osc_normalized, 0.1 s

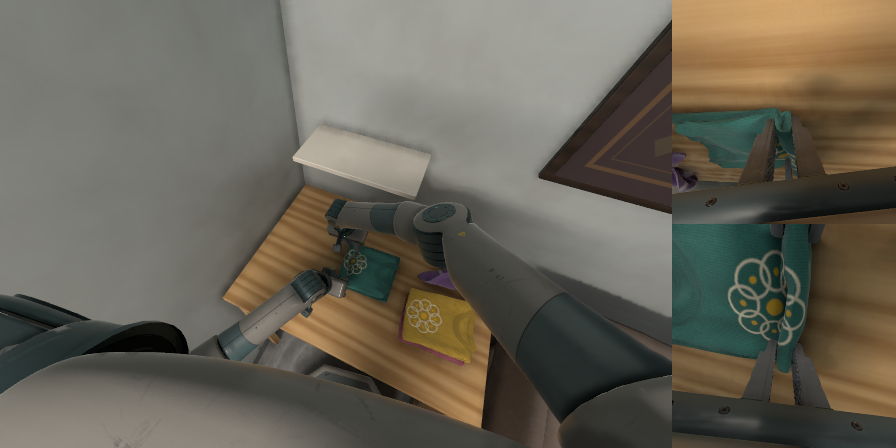R 623 74 21, 18 -19 -97, 18 97 -16, 20. L 485 92 24, 52 -23 -82, 18 97 -16, 20. Base. Head 14 54. Camera 125 20 868, 56 14 -81, 25 -97 0

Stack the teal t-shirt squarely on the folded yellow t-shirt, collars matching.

[-0.001, -0.011, -0.001, 0.000, 0.000, 0.000, 0.79, -0.002, -0.009, 0.002, 0.000, 0.000, 0.000, 0.78, 0.000, 0.000, 0.000, 0.000, 0.000]
